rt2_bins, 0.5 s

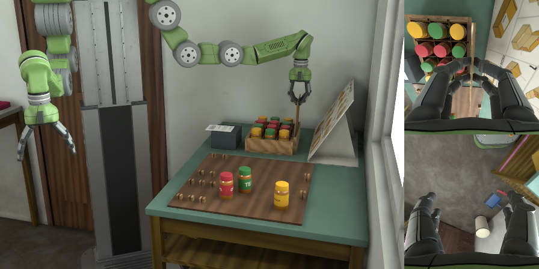R 462 -260 1021, 0 0 -100, 0 100 0, 126, tips 18 -74 147, 18 74 147, -18 74 147, -18 -74 147. L 136 753 993, -1 0 -100, 54 84 0, 0, tips 18 7 145, 18 -5 146, -18 -6 146, -18 6 146. Base. Camera 1774 -181 1502, -90 28 -33, 30 95 -2

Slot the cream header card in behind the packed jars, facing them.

0 128 128 128 128 128 128 0 128 128 128 128 128 128 128 128 128 128 128 128 128 128 118 128 128 128 255 128 142 137 128 107 143 128 106 142 128 150 142 128 128 128
